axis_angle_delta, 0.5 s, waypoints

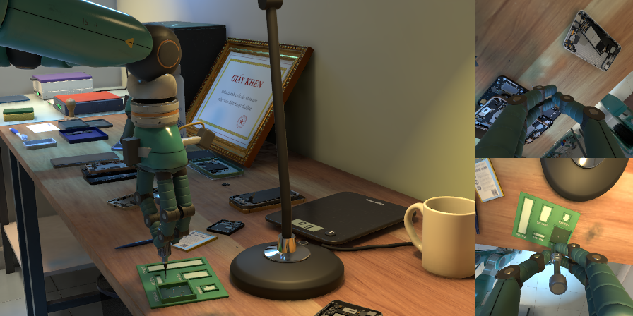R 437 -487 88, 0 0 -100, 20 -98 0, 4, tips 0 -11 145, 12 10 146, -12 11 146. L 564 47 53, -28 -13 -95, -70 -65 29, 0, tips 0 5 145, 12 -3 147, -12 -5 146. Base. Camera 172 -1256 391, 43 87 -25, 90 -45 -2

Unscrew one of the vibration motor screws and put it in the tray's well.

right position: -0.1 0.0 -1.7; rotation: -0.62 -0.42 0.66 0.4; gripper: 0.0; thumb: 0.0 2.1 -1.1; index: 0.0 -1.6 -0.8; middle: 0.0 -1.6 -0.7
left position: 0.0 -0.1 0.0; rotation: 0.83 0.23 0.51 0.4; thumb: 0.0 -0.2 0.0; index: 0.0 0.2 -0.1; middle: 0.0 0.1 -0.1
base: 0.1 0.0 0.0
